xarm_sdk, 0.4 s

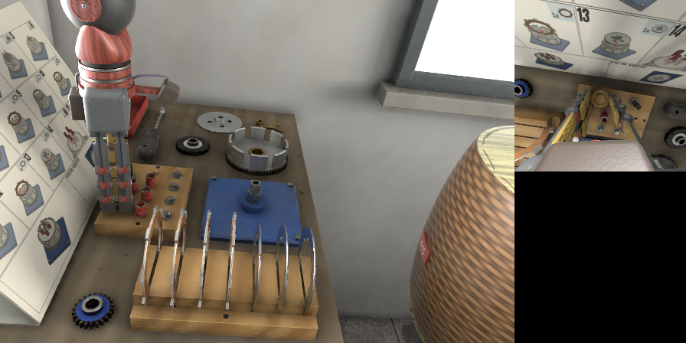R 702 98 871, 0 0 -100, 42 -91 0, 36. Base. Camera 432 551 1256, 11 -83 -55, -97 -20 12
arm.set_servo_cartesian([702.3, 98.1, 871.0, 180.0, 0.2, 25.1])
arm.set_gripper_position(234)
base.move(0.0, 0.0, 0.0)

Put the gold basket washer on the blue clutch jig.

arm.set_servo_cartesian([700.6, 97.3, 890.9, 179.9, 0.3, 25.1])
arm.set_gripper_position(195)
base.move(0.0, -0.1, 0.0)
